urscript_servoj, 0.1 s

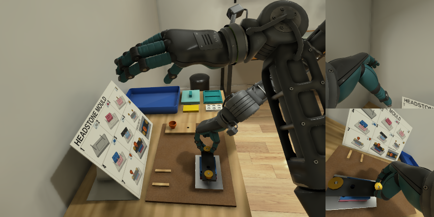R joints 11 36 -46 116 -2 -86 76, 446 -182 901, 0 1 -100, 91 -42 0, 20, tips 15 27 124, 24 63 125, 6 62 125, -10 43 56. L joints 37 5 -48 121 -41 -95 81, 558 30 1296, 81 -15 -57, -52 -64 -57, 96, tips 15 12 123, 21 -106 124, 4 -106 125, -13 -107 122. Torso joints 559. Camera 465 371 1435, 18 -83 -53, -98 -14 -13
servoj([0.1961, 0.6341, -0.8045, 2.0321, -0.0436, -1.5022, 1.3300]) # right
rq_move(203) # right
set_thumb([0.015, 0.027, 0.124]) # right
set_index([0.024, 0.063, 0.125]) # right
set_middle([0.006, 0.062, 0.125]) # right
set_ring([-0.010, 0.043, 0.056]) # right
servoj([0.6451, 0.0787, -0.8329, 2.1047, -0.7163, -1.6510, 1.4181]) # left
rq_move(0) # left
set_thumb([0.015, 0.012, 0.123]) # left
set_index([0.021, -0.106, 0.124]) # left
set_middle([0.004, -0.106, 0.125]) # left
set_ring([-0.013, -0.107, 0.122]) # left
set_torso([0.559])

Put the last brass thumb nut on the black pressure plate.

servoj([0.1946, 0.5634, -0.7952, 2.0022, -0.1123, -1.6193, 1.4188]) # right
rq_move(242) # right
set_thumb([0.016, 0.039, 0.121]) # right
set_index([0.022, 0.055, 0.123]) # right
set_middle([0.006, 0.056, 0.122]) # right
servoj([0.6449, 0.0774, -0.8343, 2.1037, -0.7174, -1.6509, 1.4198]) # left
